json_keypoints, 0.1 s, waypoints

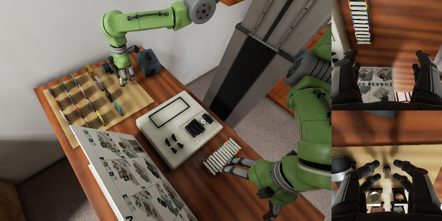R 400 -332 51, -1 0 -100, 0 100 0, 30, tips 18 -23 146, 18 23 147, -18 23 147, -18 -23 147. L 382 305 151, 0 0 -100, -1 100 0, 126, tips 18 74 147, 18 -74 147, -18 -74 147, -18 74 147. Base. Camera 628 192 623, -39 -38 -83, -78 63 8
{"right": {"points": [400.4, -331.9, 171.4, 399.8, -356.7, 51.4, 399.8, -306.7, 51.5], "thumb": [18.4, -23.0, 146.4], "index": [18.4, 22.9, 146.7], "middle": [-18.4, 22.9, 146.7], "ring": [-18.4, -23.0, 146.7]}, "left": {"points": [382.7, 304.7, 271.0, 381.9, 377.8, 151.0, 382.9, 231.7, 151.0], "thumb": [18.4, 74.0, 146.6], "index": [18.4, -74.1, 146.5], "middle": [-18.4, -74.1, 146.5], "ring": [-18.4, 74.1, 146.5]}, "base": [0.0, 0.0, 0.000]}

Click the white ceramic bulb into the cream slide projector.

{"right": {"points": [399.2, -331.2, 165.0, 399.1, -356.3, 45.0, 399.1, -306.2, 45.0], "thumb": [18.4, -22.8, 147.3], "index": [18.4, 22.7, 147.0], "middle": [-18.4, 22.7, 147.0], "ring": [-18.4, -22.8, 147.0]}, "left": {"points": [383.3, 304.0, 270.9, 382.6, 377.1, 150.9, 383.6, 231.0, 150.9]}, "base": [-0.1, 0.0, 0.000]}
